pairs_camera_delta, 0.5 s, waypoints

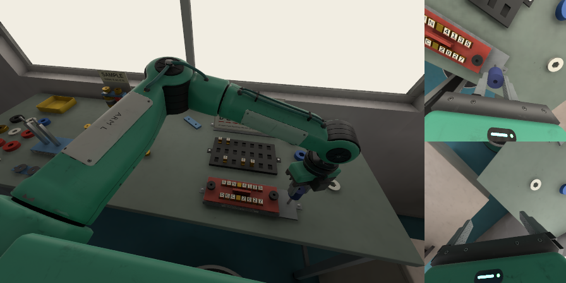R 601 87 373, 1 70 71, -70 -50 50, 110. L 257 145 499, 0 69 72, 99 -12 12, 33. Base. Camera 562, 0 -70 -72

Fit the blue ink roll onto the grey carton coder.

R: position x=+0 y=+0 z=+0 | L: position x=-1 y=+2 z=+3 rotation rx=+0.1 ry=+0.1 rz=-0.1 grip=-2 | base forward=+0 left=+0 turn_left=+0.0
